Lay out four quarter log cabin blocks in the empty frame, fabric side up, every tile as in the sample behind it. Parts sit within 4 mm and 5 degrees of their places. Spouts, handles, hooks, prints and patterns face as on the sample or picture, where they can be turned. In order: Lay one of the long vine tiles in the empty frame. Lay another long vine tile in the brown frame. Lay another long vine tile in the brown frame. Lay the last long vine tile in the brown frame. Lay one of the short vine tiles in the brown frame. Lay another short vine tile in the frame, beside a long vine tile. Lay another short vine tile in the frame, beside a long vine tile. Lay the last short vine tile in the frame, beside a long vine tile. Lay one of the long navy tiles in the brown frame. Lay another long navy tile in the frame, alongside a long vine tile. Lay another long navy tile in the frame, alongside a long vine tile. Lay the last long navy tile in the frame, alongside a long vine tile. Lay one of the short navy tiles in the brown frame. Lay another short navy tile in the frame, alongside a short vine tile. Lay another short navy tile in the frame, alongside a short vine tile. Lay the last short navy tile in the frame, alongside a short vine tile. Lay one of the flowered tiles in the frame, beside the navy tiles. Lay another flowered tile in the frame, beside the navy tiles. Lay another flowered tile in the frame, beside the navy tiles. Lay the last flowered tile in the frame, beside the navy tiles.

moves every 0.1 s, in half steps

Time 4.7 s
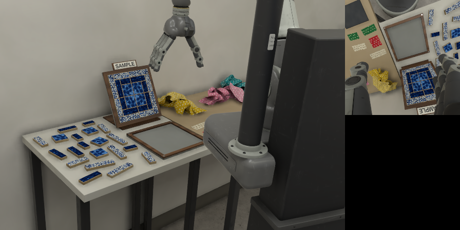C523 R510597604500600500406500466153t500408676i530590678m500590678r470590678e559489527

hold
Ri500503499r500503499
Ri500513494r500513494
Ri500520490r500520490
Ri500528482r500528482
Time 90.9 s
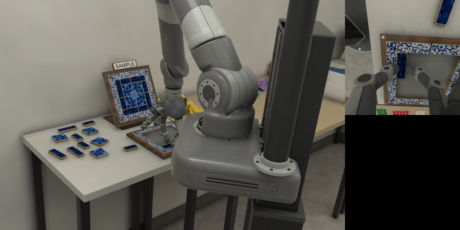C523 R507662575500600500435500576014t500480676i530625656m500517678r470625657e498506529

R500486500t500501500
R496474500
R484472497500492500500
R466474492500480500500
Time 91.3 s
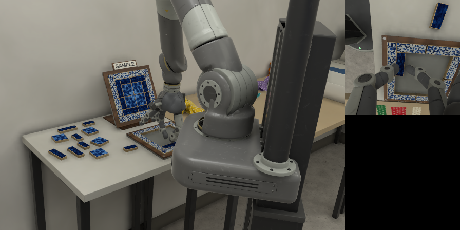C523 R505657574500600500431500573013t500481676i530625657m500517678r470625657e498503525

R433482485500462500500
R401488478498444500500
R387494475500436500500e461502468
R383500473500434500500e459508470
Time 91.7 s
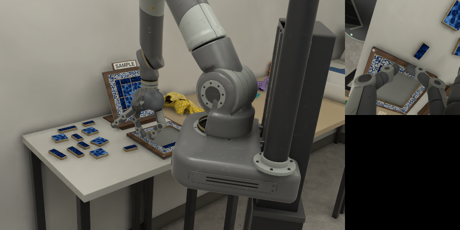C523 R483655569500600500407500537013t500481676i530625657m500517678r470625657e492502518

R383500473500434500500e465510478
R383500473500434500500
R383500475500434500500
R383502473500434500500
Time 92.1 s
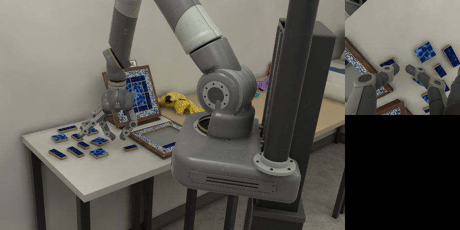C523 R456655564501600500401501486013t500481676i530625657m500517678r470625657e484505513

R385500475500436502500
R387502475500436502500
R389512475500438502500
R399526476500444502500
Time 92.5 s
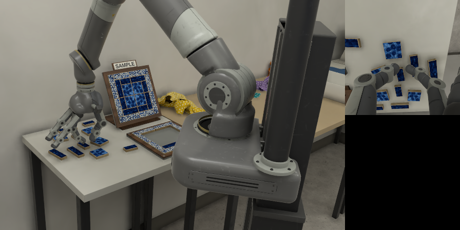C523 R431657558501600500420501440013t500481676i530625657m500517678r470625657e476511512

R427532485500460502500
R458534492500476502500
R482528497500488502500
R496520498
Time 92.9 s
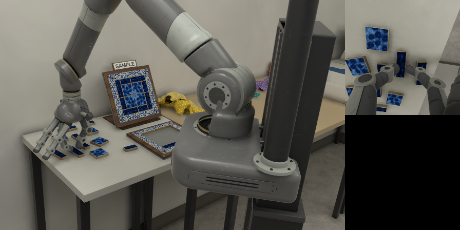C523 R423663556500600500431501428013t500481676i530625657m500517678r470625657e470518514

R502510500
hold
hold
hold
Rt500504500m500496500
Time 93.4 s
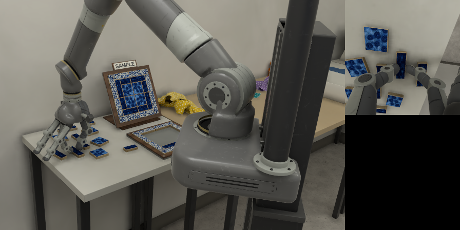C523 R423664556500600500431500428013t500481676i530625657m500517678r470625657e470519515

hold
Rt500504500
Rt500504500m500496500
Rt500504500m500496500
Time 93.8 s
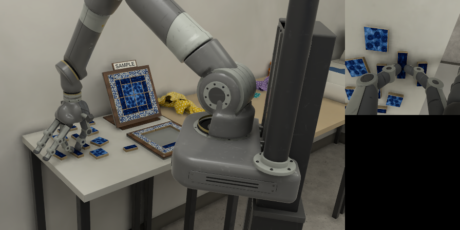C523 R423664556500600500431500428005t500485676i530625657m500513678r470625657e470519515

Rt500504500m500496500
Rt500504500m500501500
Rt500501500i500499501m500497499r500499501
Rt500503498i500496503m500494497r500494505
Ri500494505r500493506
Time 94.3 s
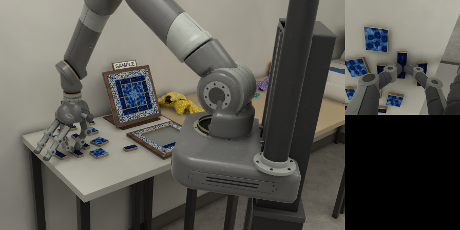C523 R423664556500600500431500428002t500487676i530622659m500513678r470622659e470519515

R500494500i500493506r500493506
R500482500i500492506m500494498r500492506
R506472504t500503499i500492506r500492506
R521470511498502500500r500493505e516480495
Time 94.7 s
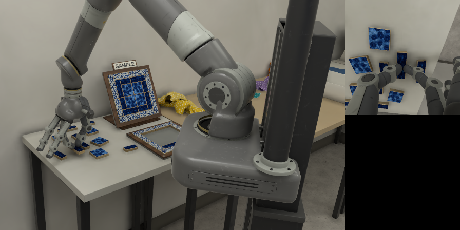C523 R424660556500600500431500428002t500487676i530614666m500512678r470613666e472516514

R547476526i500494504r500494504e524478505
R576484541500504500500e539476520
R596492552
R604496553500504498500i500496502r500497502
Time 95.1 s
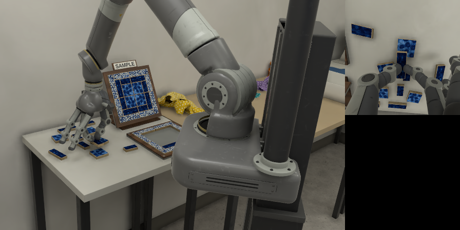C523 R442657566500600500429500430002t500486676i530609669m500512678r470609669e480511518

R604500553500506498500
R604502553500506500500
R607500555500506500500
R605498555
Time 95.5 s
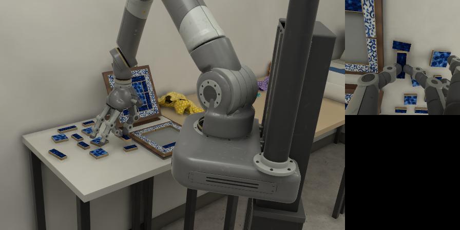C523 R465657578500600500426500433002t500486676i530606670m500512678r470606671e492508526

R600500554500504498500
R596502550500506498500
R580502541
R553500528500502500500
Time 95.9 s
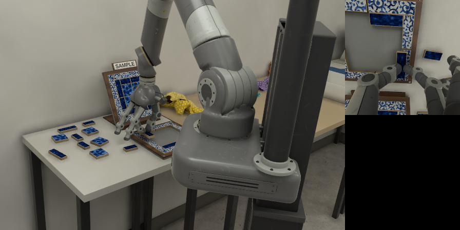C523 R485657588500600500424500435002t500486676i530606670m500512678r470606671e502508534

R527500515
hold
R502500500
hold
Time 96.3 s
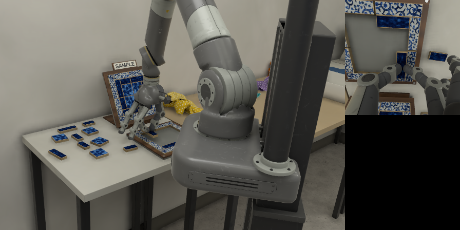C523 R487657589500600500424500435002t500486676i530606670m500512678r470606671e504508535

hold
R500508500
R500518500
R500522502
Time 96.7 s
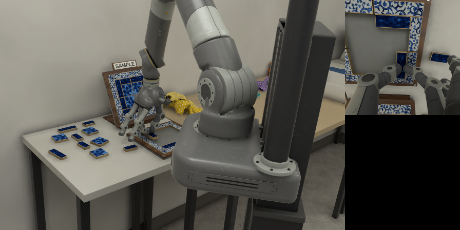C523 R487660589500600500424500435002t500486676i530606670m500512678r470606671e504509536

R498520500
R494512500502500500500
R492504500
R494500500
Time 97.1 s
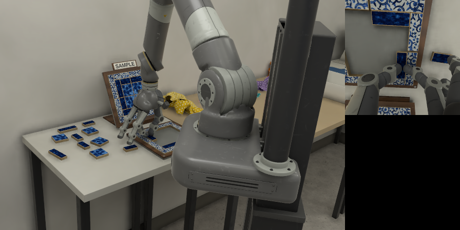C523 R486662590500600500424501435002t500486676i530606670m500512678r470606671e502511537

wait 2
Ri500501500
Rt500501499i500505497m500497499r500505497
Rt500498500i500512492m500502500r500513491
Rt500495500i500516489m500505500r500515489
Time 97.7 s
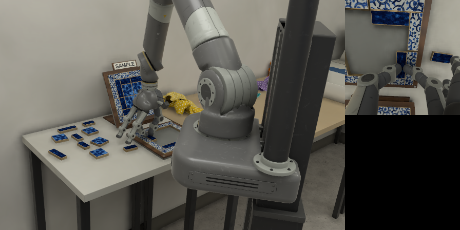C523 R486662590500600501424501435003t500485676i530613666m500512678r470614666e502511537

Rt500495500i500514490m500506500r500513490
Ri500509493r500508493
Rm500502500
hold
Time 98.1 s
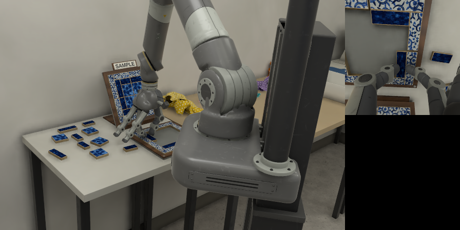C523 R486662590500600501424501435013t500481676i530624657m500517678r470622659e502511537

R500498498r500504496
R500486498r500505496
R500474500e499486484
R500480500
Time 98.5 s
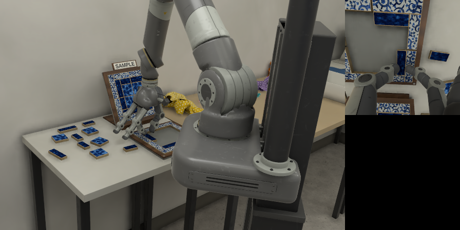C523 R486659590500600501424501435013t500481676i530625657m500517678r470625657e502509535

Rr500501499
hold
hold
R500486500t500495500m500505500
